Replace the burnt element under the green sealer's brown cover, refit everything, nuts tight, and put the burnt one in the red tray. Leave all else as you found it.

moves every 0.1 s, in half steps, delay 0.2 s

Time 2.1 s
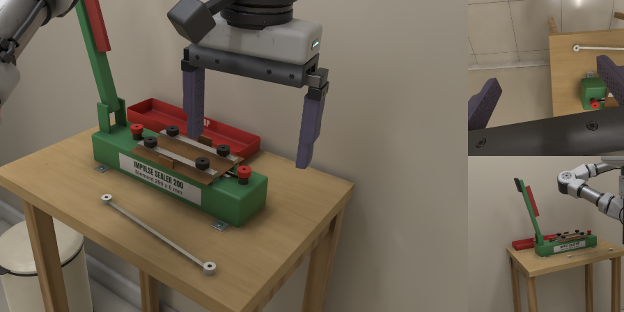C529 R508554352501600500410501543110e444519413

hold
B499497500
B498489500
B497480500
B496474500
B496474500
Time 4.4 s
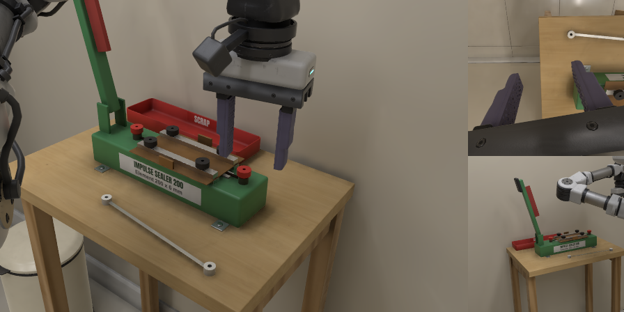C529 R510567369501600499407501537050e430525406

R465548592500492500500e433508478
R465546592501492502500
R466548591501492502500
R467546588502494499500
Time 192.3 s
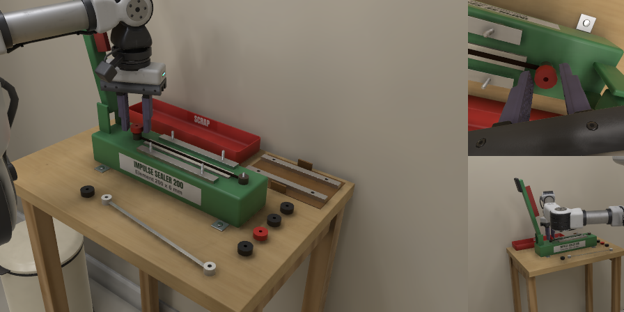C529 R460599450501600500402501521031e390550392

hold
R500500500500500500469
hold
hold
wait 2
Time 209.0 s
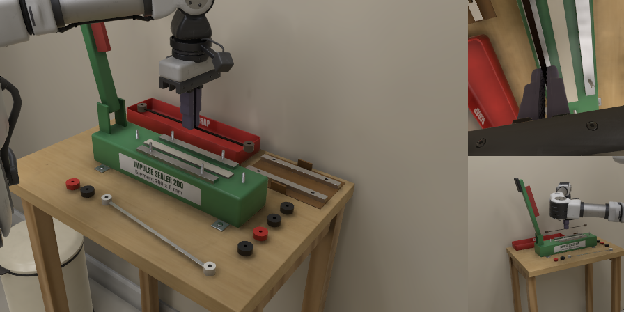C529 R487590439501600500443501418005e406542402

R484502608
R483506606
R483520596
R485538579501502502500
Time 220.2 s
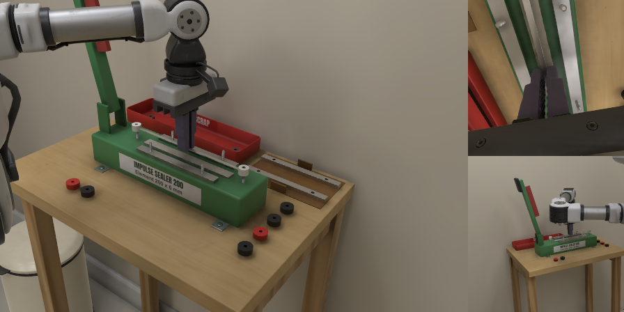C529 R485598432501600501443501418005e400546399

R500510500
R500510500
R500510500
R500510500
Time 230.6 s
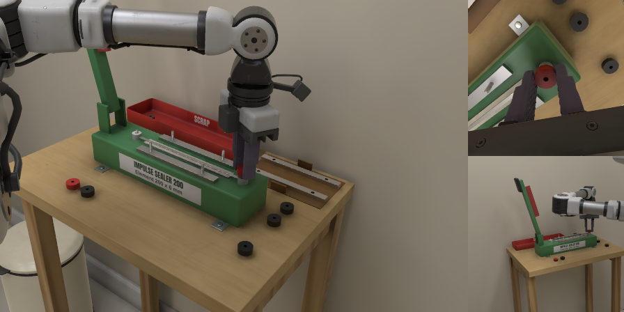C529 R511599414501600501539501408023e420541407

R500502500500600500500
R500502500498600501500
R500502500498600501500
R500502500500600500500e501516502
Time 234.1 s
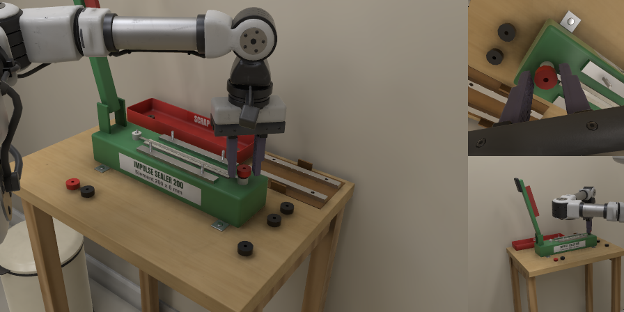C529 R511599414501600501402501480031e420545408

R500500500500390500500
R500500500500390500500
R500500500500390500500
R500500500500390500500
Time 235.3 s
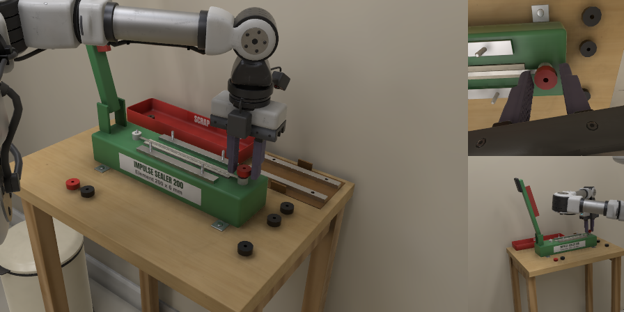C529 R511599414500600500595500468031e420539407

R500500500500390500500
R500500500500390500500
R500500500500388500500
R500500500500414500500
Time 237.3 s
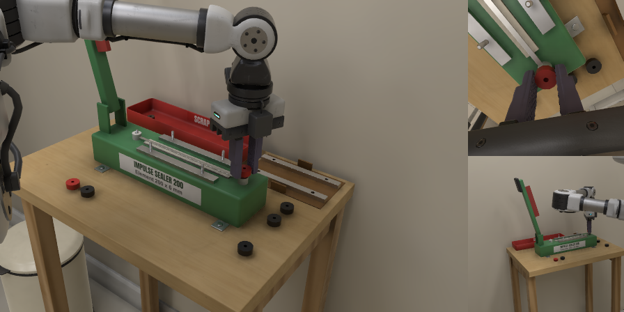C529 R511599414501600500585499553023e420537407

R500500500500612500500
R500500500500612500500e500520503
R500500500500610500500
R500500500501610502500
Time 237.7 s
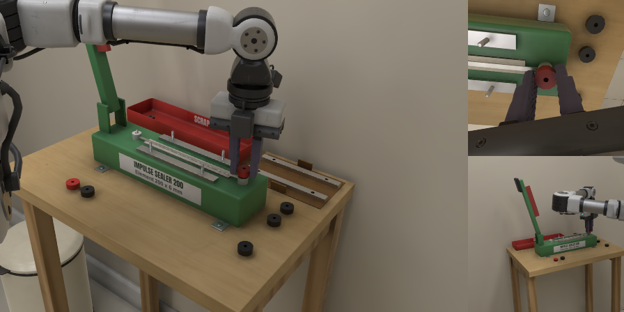C529 R511599414501600500593499463023e420539407

R500500500501610502500
R500500500500610500500
R500500500500612500500
R500500500501612502500e501514502
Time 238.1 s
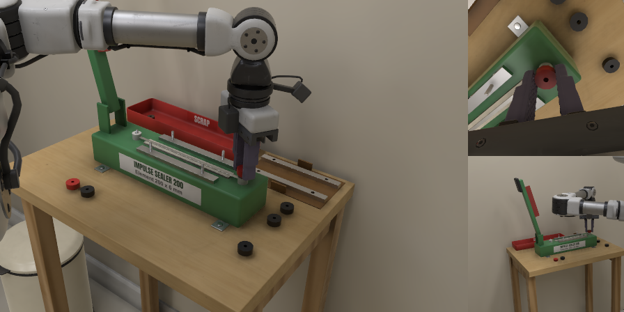C529 R511599414501600501545500411023e420542407

R500500500501610502500
R500500500500610500500
R500500500500610500500
R500500500500610500500
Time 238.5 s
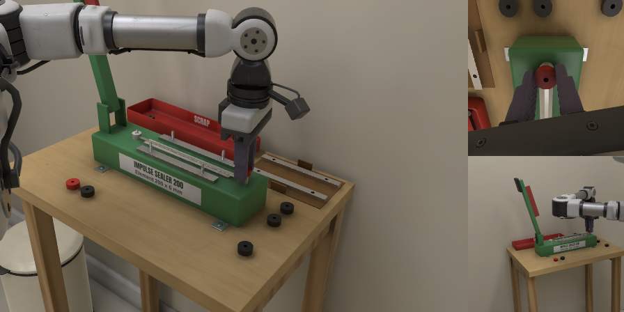C529 R511599414501600501454501411023e420544408

R500500500500612500500
R500500500500612500500
R500500500500610500500e500510500
R500500500500610500500
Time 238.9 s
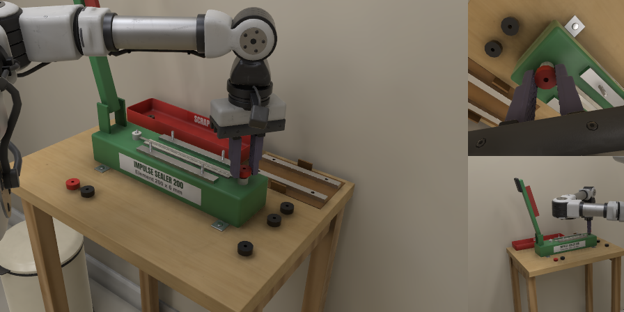C529 R511599414501600500403501474022e420545408

R501500502500610500500
R500500500500610500500
R500500500500612500500
R500500500500586500500
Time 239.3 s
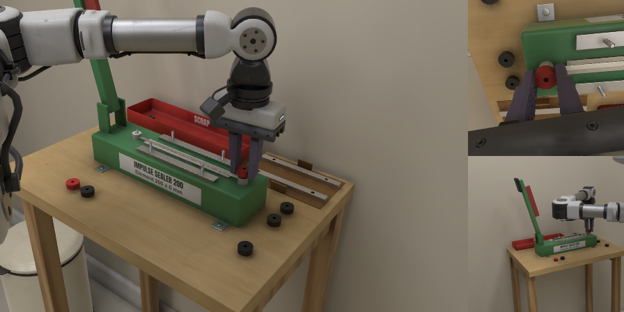C529 R511599414501600500411501545022e420547408

R500500500500542500500
hold
hold
R500500500500500500510
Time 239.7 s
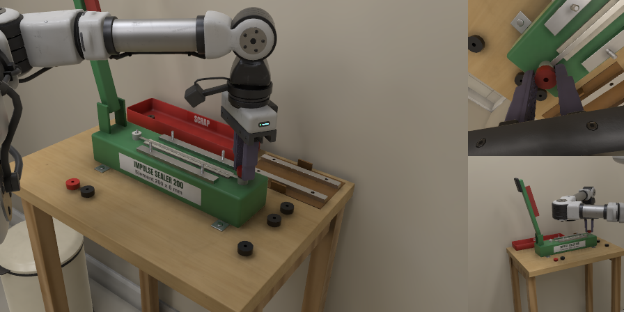C529 R511599414501600500460501592022e420547408

R500500500500500500509
hold
hold
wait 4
R500500500500492500500
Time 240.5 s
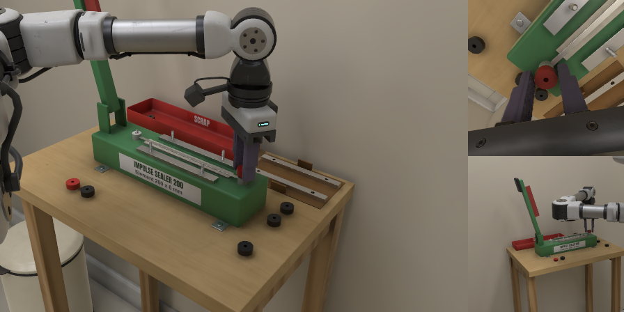C529 R511599414501600500462501592032e420547408

R500500500500452500500e500502500
R500500500500412500500
R500500500500394500500
R500500500500390500500
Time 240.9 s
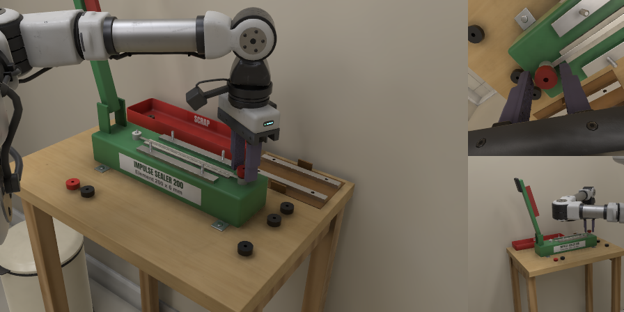C529 R511599414501600500440501580031e420548408

R500500500500390500500e500500500
R501500502500390500500
R501500502500388500500
R500500500500388500500
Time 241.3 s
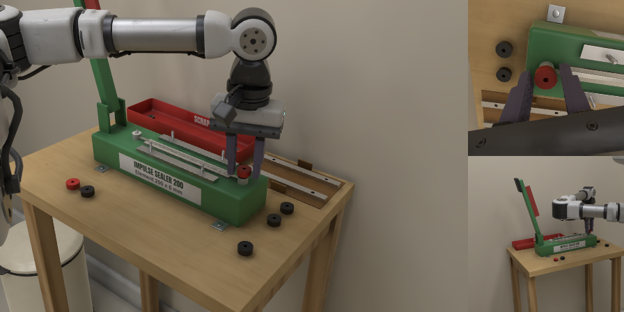C529 R511599414501600500402501521031e420546408

R500500500502390499500
R500500500500390500500e500496500
R499500498500390500500
R500500500500390500500
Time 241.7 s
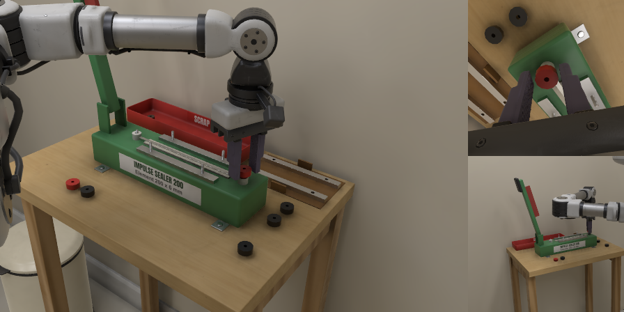C529 R511599414501600501425502433031e420544408

R500500500500390500500
R500500500500390500500
R500500500502390499500e500498500
R500500500502388499500
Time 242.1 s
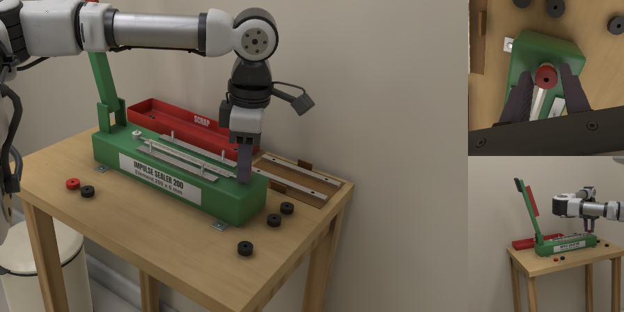C529 R511599414500600501499501400031e420543408

R500500500499388498500
R500500500500390500500
R500500500500390500500
R500500500500390500500
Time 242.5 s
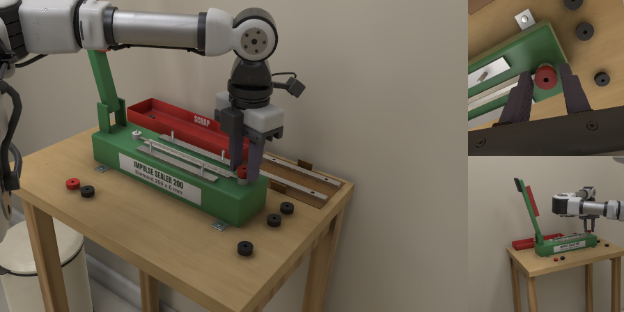C529 R511599414501600500566500425031e420542407

R500500500500390500500
R500500500500390500500
R500500500500390500500e499492498
R500500500500388500500
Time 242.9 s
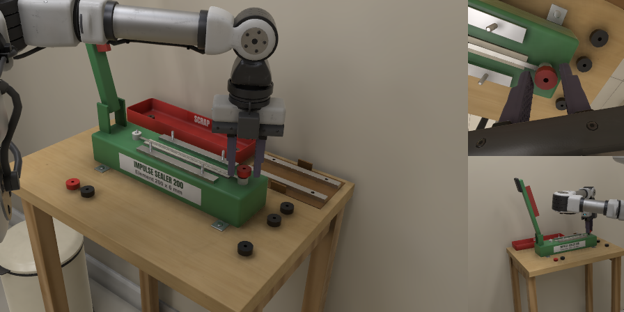C529 R511599414501600500600499509031e420538407

R500500500500388500500
R500500500500398500500
R500500500500436500500
hold
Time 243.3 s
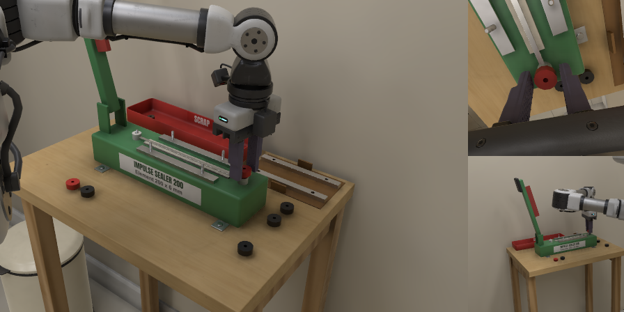C529 R511599414501600500568500574031e420536407

hold
R500500500500500500469
hold
hold
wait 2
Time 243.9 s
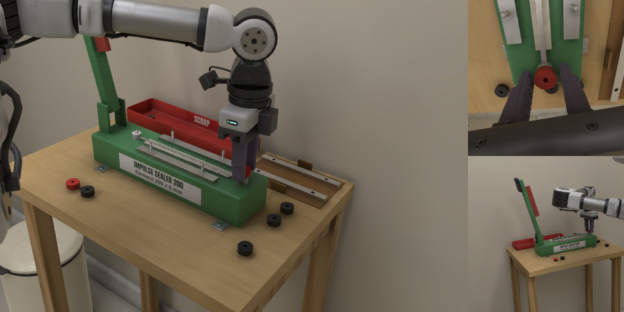C529 R511599414501600500544500590031e420534406

hold
R500500500500508500500
R500500500500546500500
R500500500500588500500e500518503
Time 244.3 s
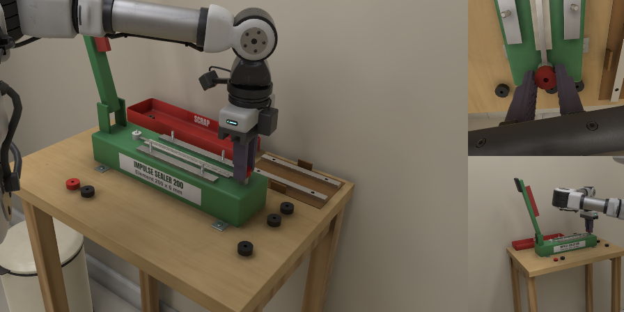C529 R511599414501600500544500590022e420534406

R500500500500606500500
R500500500500610500500
R500500500500612500500
R500500500500610500500
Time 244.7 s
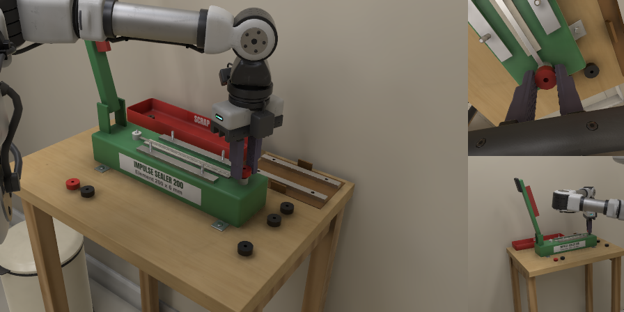C529 R511599414501600500584499554022e420537407

R500500500500610500500
R500500500500610500500
R500500500500612500500e500520503
R500500500500612500500
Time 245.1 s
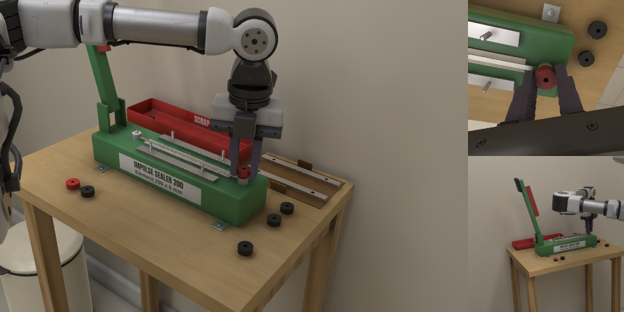C529 R511600414501600500599499484022e420539407

R500500500500610500500
R500500500500610500500
R500500500500610500500
R500500500500610500500
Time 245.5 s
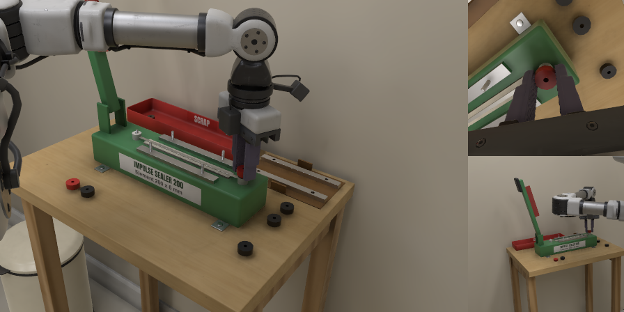C529 R511600414501600500545500411022e420542408

R500500500500612500500
R500500500500612500500e500510500
R500500500500610500500
R500500500500610500500
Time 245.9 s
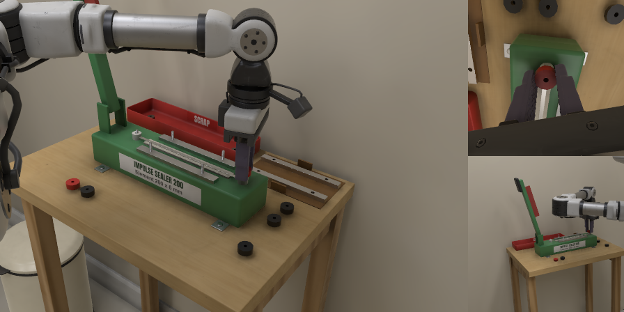C529 R511600414501600501474501403022e420543408

R500500500500610500500
R500500500500610500500
R500500500500612500500
R500500500500612500500e500510500
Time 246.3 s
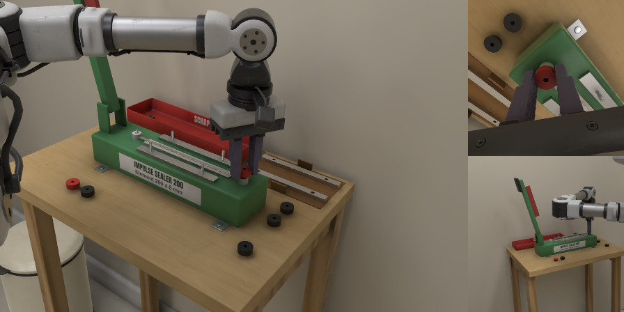C529 R511600414501600500407501464022e420545408

R500500500500610500500
R500500500500610500500
R500500500500610500500
R500500500500604500500
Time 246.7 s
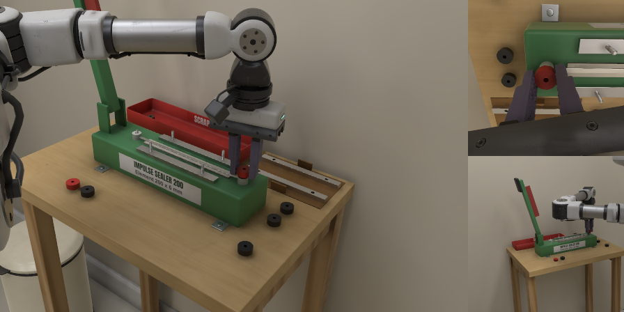C529 R511600414501600500411501545022e420547408

R500500500500564500500
R500500500500522500500
hold
hold
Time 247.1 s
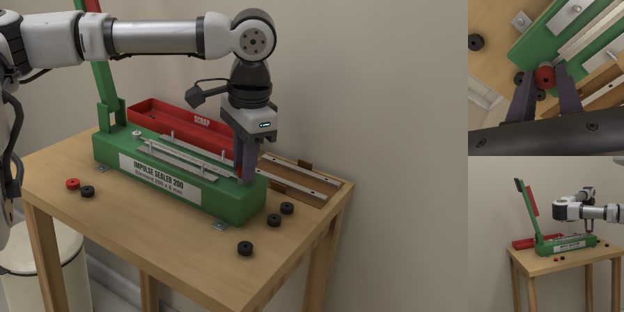C529 R511600414501600500460501592022e420548408

R500500500500500500510
R500500500500500500509
hold
hold
R500500500500492500500
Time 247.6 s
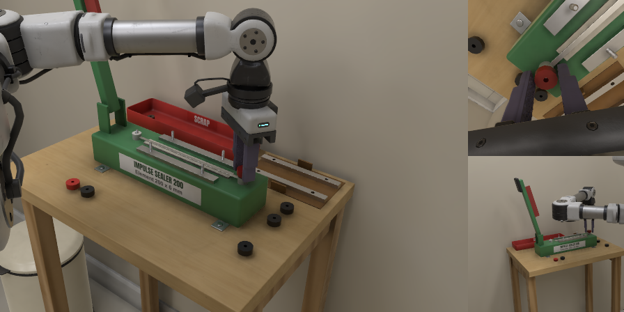C529 R511600414501600500461501592028e420548408

R500500500500454500500
R500500500500412500500
R500500500500394500500
R500500500500390500500
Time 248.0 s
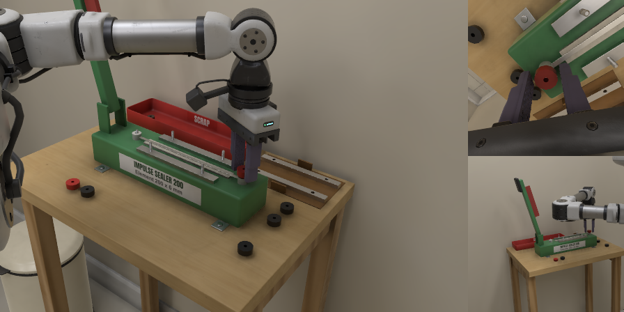C529 R511600414501600500441501580031e420548408

R500500500500390500500
R500500500500390500500
R500500500500390500500e500498500
R500500500500390500500
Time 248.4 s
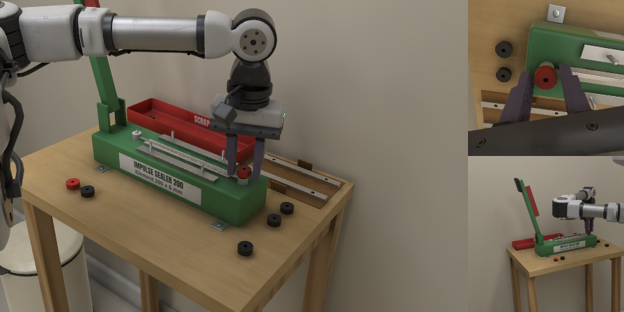C529 R511600414501600500401501511031e420545407

R500500500500388500500
R500500500500388500500
R500500500502390499500
R500500500502390499500
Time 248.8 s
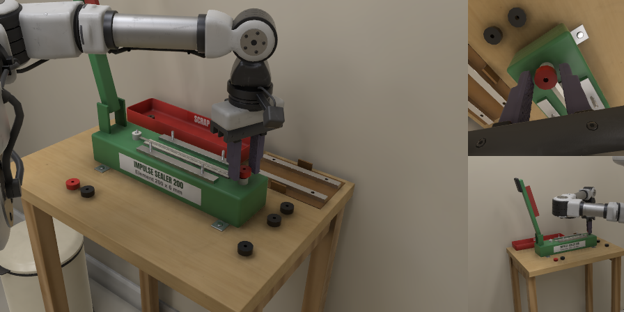C529 R511600414501600501426501433031e420544407

R500498500500390500500
R500498500500390500500
R500500500500390500500
R500502500500390500500
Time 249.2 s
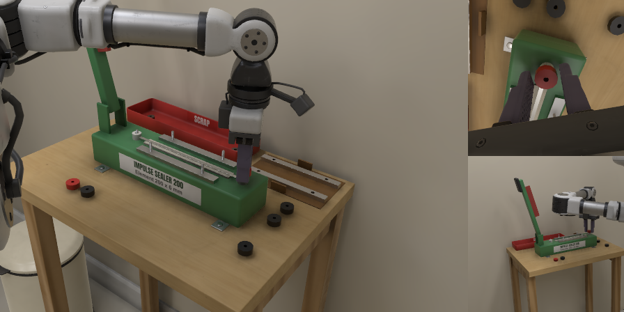C529 R511599414500600501499501400031e420540407

R500500500500388500500e499492498
R500500500500388497500
R500500500502390499500
R500500500500390500500
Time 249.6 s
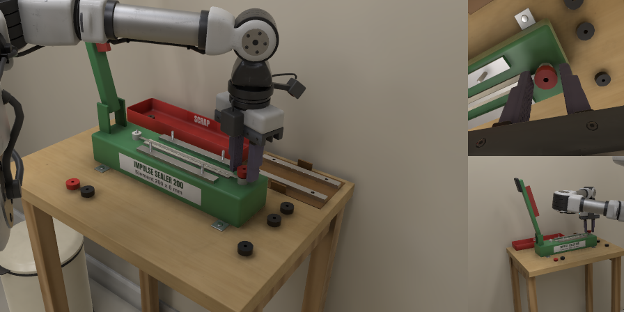C529 R511600414500600500574500433031e421538407

R500500500500390500500
R500500500500390500500
R500498500500390500500
R500500500500390500500e500486497
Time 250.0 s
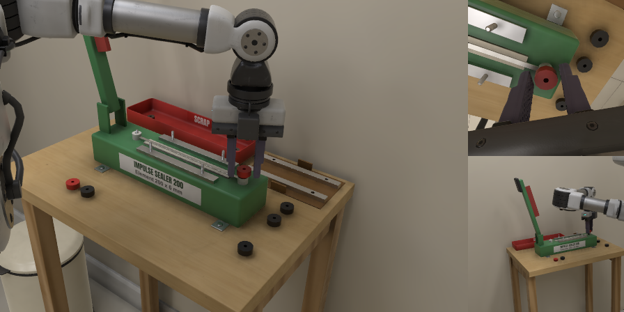C529 R511600414501600500600499499031e421534406

R500500500500390500500
R500500500500396500500
R500500500500436500500
R500500500500478500500
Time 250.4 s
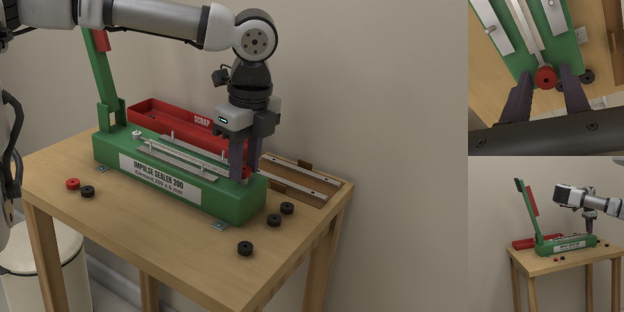C529 R511600414501600500561500580031e421530405

hold
R500500500500500500469
hold
hold
hold
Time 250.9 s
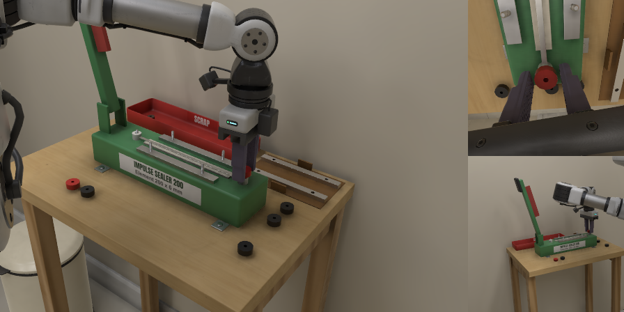C529 R511600414501600500544500590031e421528405

hold
hold
R500500500500508500500
R500500500500544500500
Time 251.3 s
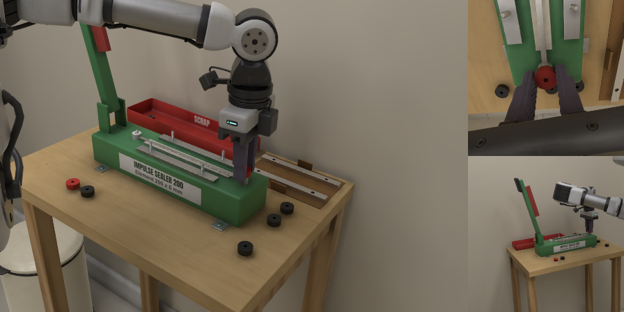C529 R511600414501600500544500590023e421528405

R500500500500582500500
R500500500500600500500
R500500500500604500500
R500500500500604500500
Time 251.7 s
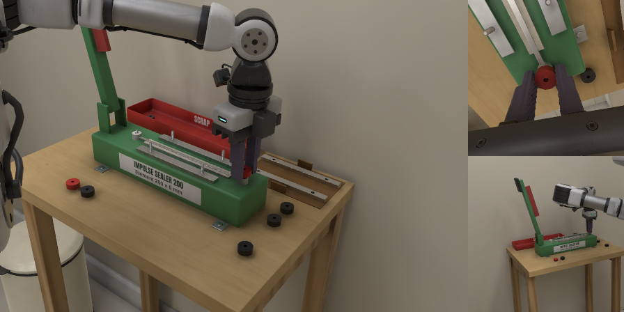C529 R511600414501600500577499564023e421530405

R500500500500604500500e498522504
R500500500500604500500
R500500500500604500500
R500500500500606500500
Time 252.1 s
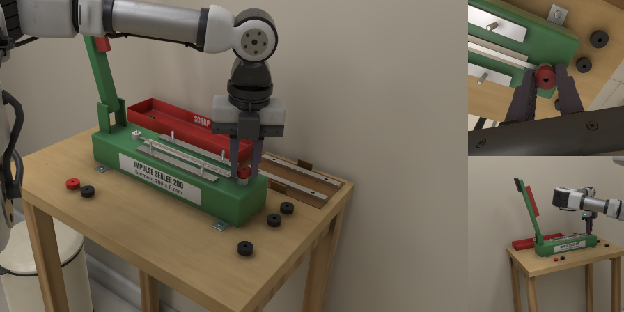C529 R511600414501600500600499491023e421534406

R500500500500606500500
R500500500501604502500
R500500500501604502500
R500500500500604500500e500520503
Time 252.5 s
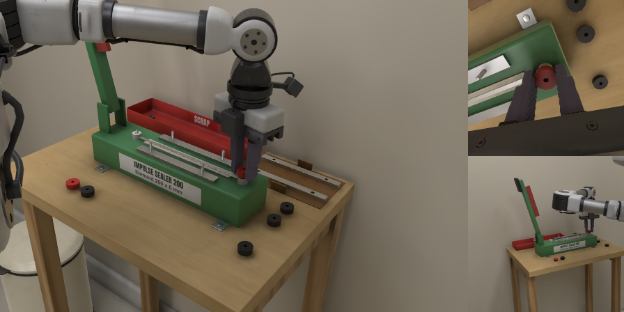C529 R511600414501600500563500422023e420537407

R500500500500604500500
R500500500500604500500
R500500500500604500500
R500500500500606500500
